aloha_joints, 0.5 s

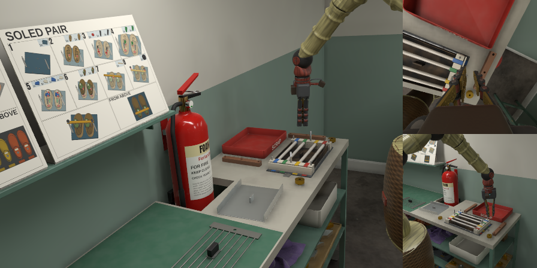R joints 43 18 33 85 -5 39 -47, 465 -429 110, 2 -9 -100, 12 -99 9, 19. Torso joints 211. Base. Camera 463 1263 645, 25 -91 -32, -97 -23 -9
[0.756, 0.321, 0.580, 1.482, -0.083, 0.681, -0.813, 0.14, 0.211, 0.000, 0.000, 0.000]

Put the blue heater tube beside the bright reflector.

[0.593, 0.138, 0.685, 1.714, 0.019, 0.343, -1.603, 0.14, 0.210, 0.000, 0.000, 0.000]
